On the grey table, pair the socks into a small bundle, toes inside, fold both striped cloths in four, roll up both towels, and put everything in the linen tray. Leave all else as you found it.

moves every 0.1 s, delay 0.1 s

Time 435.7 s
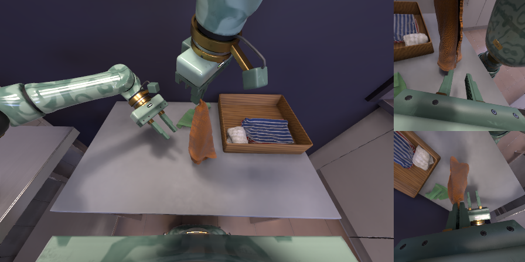C551 R502551318482595526440510420003e584494294 L482592321561567458443500418028e395546296 E500552

L516508492
L516508491
L515508492
L513508492
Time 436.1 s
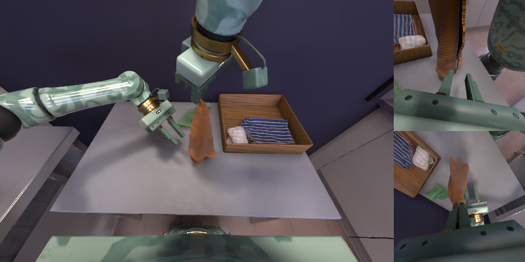C551 R502551318482595526440510420003e584494294 L489595317561567458443500418028e397549298 E500552

L512508492
L511509493
L510509493
L510509493
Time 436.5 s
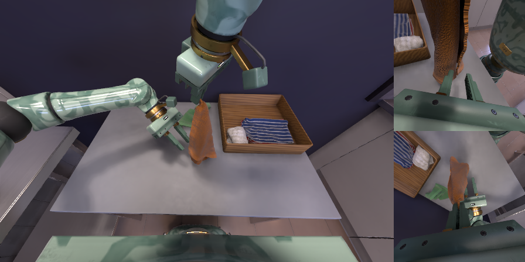C551 R502551318482595526440510420003e584494294 L494599314561567458443500418028e400551299 E500552

L509509493
L507509494e504502502
L505507495
L503504497
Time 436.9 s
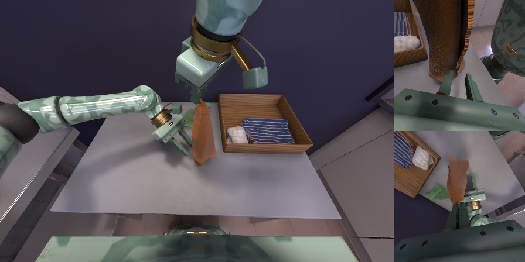C551 R502551318482595526440510420003e584494294 L497603312561567457443500418028e402553299 E500552

hold
L501500499
L501500500500500500490
hold
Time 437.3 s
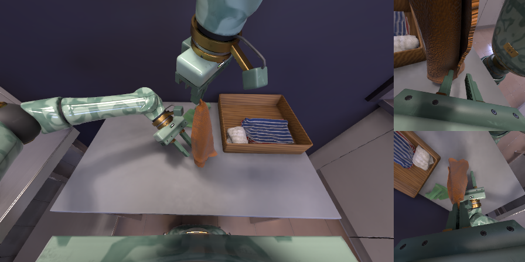C551 R502551318482595526440510420003e584494294 L498604311561567458443500418028e402554300 E500552

L500499500
hold
L499499499500500500491
hold
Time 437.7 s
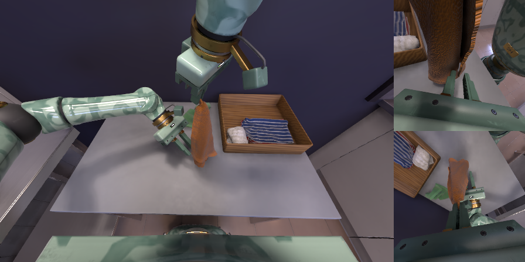C551 R502551318482595526440510420003e584494294 L498604311561567457443500418009e403554300 E500552

hold
L501500500500500500495
hold
hold
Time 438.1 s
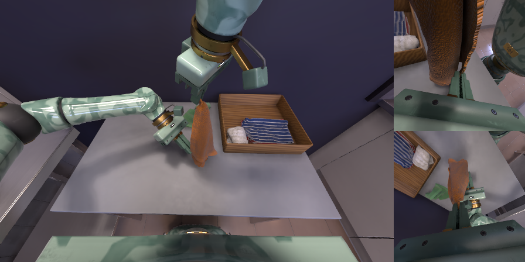C551 R502551318482595526440510420003e584494294 L498604311561567457443500418003e403554300 E500552

hold
hold
L500499499500500500490
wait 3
R502499500499507501500 L496497501501498502500
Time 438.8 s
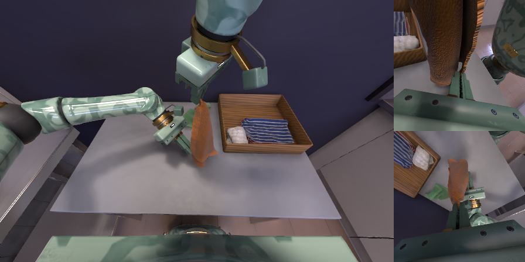C551 R502551318482595526440510420003e584494294 L498604311561567457443500418003e403554300 E500552

R504498502498514503500 L493494503502496503500
R505496503497517504500 L492491504503496504500
R506496504497518505500 L491491505503496504500
R506496505497519505500 L490490506503495504500
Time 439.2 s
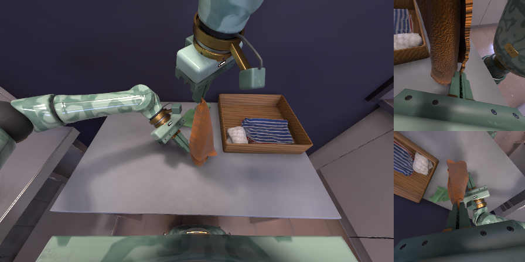C551 R503551319483595526428506431003e584494294 L496602313561570462447500415003e400551299 E500552

R506496505497519504500 L489489506503495504500
R507496505497518504500 L488489506503496504500
R507496504497518504500 L489489506503496504500
R507496505497519504500 L489488506503495504500
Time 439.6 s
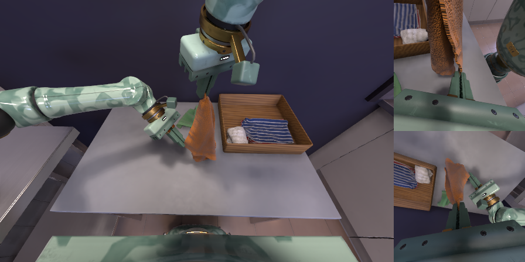C551 R506549321483595526412498452003e587494293 L491598315559575469452501412003e397546297 E500552

R507496505497519504500 L489488506503495504500
R507498505498518505500 L488488506502495504500
R507499504498518505500 L489488506503495504500
R507500504497518505500e504499497 L490488507504495505500
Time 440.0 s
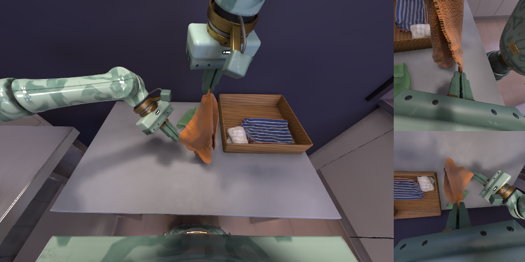C551 R509548323484595527403490478003e589495293 L487593318556579476458502409003e393540295 E500552

R506500504497519504500e503499498 L490488506505494505500
R506501504497519504500e504501499 L489488506505494505500
R506503503497518505500 L489487506505494505500
R507504503497518505500 L489487507505494506500e496482495
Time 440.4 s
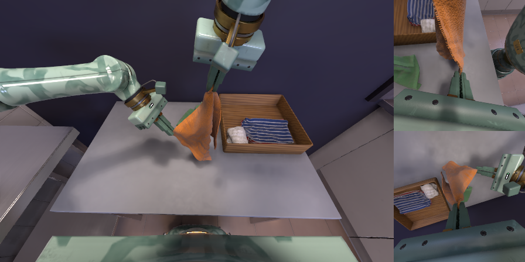C551 R512548325485595527402483505003e590495292 L482588321552584486466506406003e391535293 E500552

R507504504498519505500 L490487507506494506500
R507505504498519505500 L490487506506494506500
R506506503497518505500 L489486506505494505500
R506506503497518505500 L490487506505494505500
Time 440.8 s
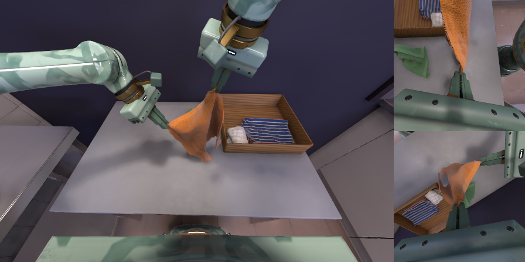C551 R515550327485595527408476532003e593497292 L478582324545589498473511404003e389528291 E500552

R505506504497519504500 L491488507506494505500
R505506504497519504500 L492489506506494506500
R504506503498518505500 L492489506505494506500
R503505503498517505500 L493489506504495505500
